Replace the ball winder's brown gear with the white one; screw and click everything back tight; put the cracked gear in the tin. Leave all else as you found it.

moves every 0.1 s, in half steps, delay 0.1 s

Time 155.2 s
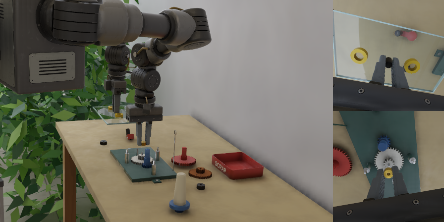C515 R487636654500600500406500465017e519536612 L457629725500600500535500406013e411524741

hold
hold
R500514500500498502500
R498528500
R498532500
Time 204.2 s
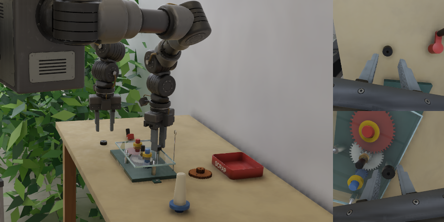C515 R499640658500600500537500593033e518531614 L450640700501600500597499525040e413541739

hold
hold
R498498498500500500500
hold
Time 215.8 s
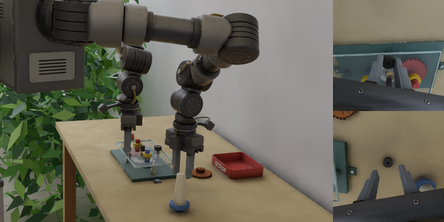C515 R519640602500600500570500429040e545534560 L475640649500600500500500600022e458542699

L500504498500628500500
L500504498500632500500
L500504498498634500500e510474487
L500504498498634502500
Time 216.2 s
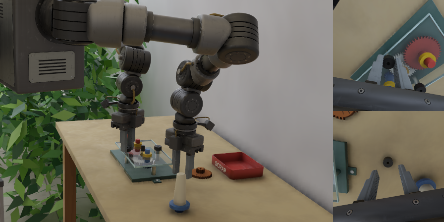C515 R519640602500600500570500429040e545534560 L475640649500600501568499573022e460538697

L500504498500632502500
L500504498500630502500
L498504498500632500500e505488493
L498504498500632500500e503498494
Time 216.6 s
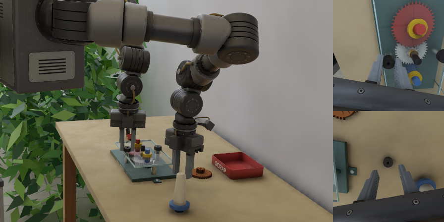C515 R519640602500600500570500429040e545534560 L475640649500600501600500493022e462532694

L498504498500634502500e500506500
L498504498500632502500
L498504498500632502500e497508504
L498504498500632502500
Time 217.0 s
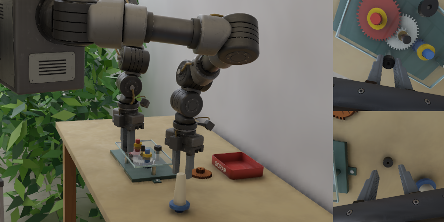C515 R518640602500600500570500429040e545535560 L475640649501600501557500418022e462532694

L498504498500634502500e500502500
L498504500500634502500e503496496
L498504500500632502500e497508504
L498504500502632502500
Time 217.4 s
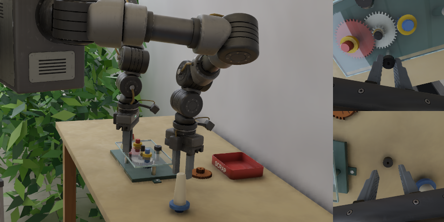C515 R519640602500600500570500429040e545534560 L475640648501600500461500408022e462532694

L498504500502630502500e503502494
L498504500502632502500e503504494
L498504500500634502500e500508498
L498504500500634502500e500506498
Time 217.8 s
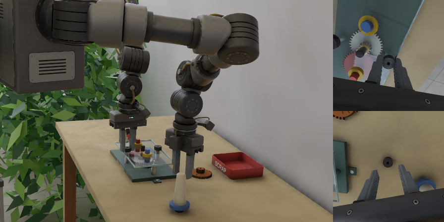C515 R519640602500600500570500429040e545535560 L475640648500600500408500462022e462532694

L498504500500632502500
L498504500500632502500e500506498
L500504500500632502500
L500502500500624502500
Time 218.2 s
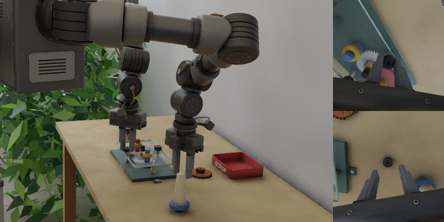C515 R519640602500600500570500429040e545534560 L475640648500600500412500548022e462531694

L500502500500584502500
hold
hold
hold
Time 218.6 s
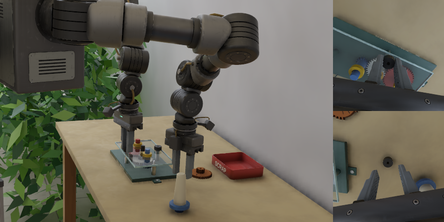C515 R519640602500600500570500429040e545534560 L475640648500600500444500583022e463529693

L500502500502500500511
hold
hold
L500502500500500502500
L498500500500492502500
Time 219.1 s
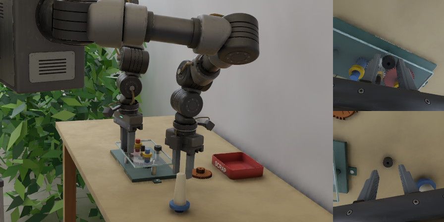C515 R519640602500600500570500429040e545534560 L475640648500600501444500583033e463530692

L498500500500450500500
L500500500500404500500
L500500500500378500500
L500500500500370498500
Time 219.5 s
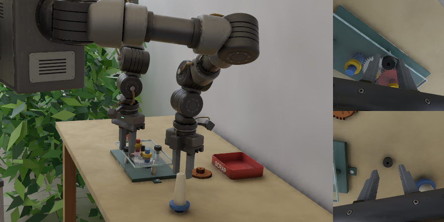C515 R519640602500600500570500429040e545534560 L475640648500600500422500562033e462532694

L500500500502368498500
L500500500502368500500
L500500500500370500500
L500500500500370498500
